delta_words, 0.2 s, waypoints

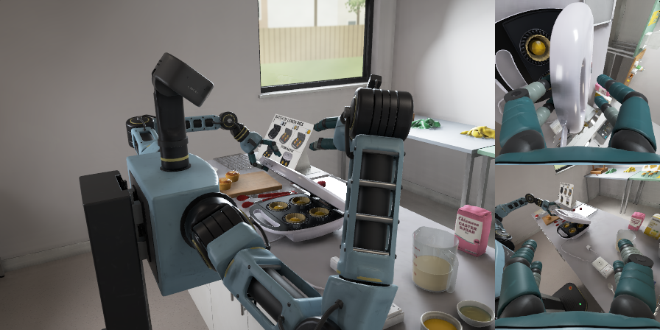R 183 189 699, 8 41 91, 96 22 -18, 112, tips 19 -66 131, 19 66 131, -19 66 131, -19 -66 131. L 67 432 1414, 69 72 5, 69 -68 25, 55, tips 19 35 131, 19 -36 131, -19 -36 131, -19 35 131. Base. Camera 700, -1 30 95, 100 5 0

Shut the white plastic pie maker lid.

R right 1 tipaway 0 L left 24 down 37 near 9 tipaway 2 cw 1 tipright 2 close 2i500501500m500501500r500500500 B500500500
